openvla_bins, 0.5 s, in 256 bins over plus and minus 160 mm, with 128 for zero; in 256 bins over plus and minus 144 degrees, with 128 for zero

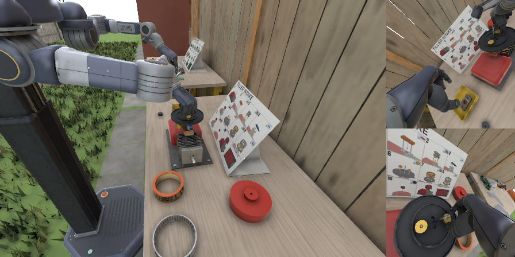R -22 -54 772, -1 83 55, 86 29 -41, 6, tips 10 32 123, 16 62 124, 6 45 63, -10 43 56, -22 42 51. L -130 -323 980, -1 83 56, -98 -13 18, 30, tips 15 -16 125, 15 -78 125, 7 -44 74, -10 -40 66, -21 -39 60. Base. Camera 606, 1 -83 -56

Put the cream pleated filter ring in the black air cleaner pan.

127 130 126 128 128 128 0 129 128 128 127 130 129 128 128 128 128 128 128 128 128 128 128 128 128 128 128 128 80 128 128 128 128 128 128 128 128 128 128 128 128 128 128 128 128 128 128
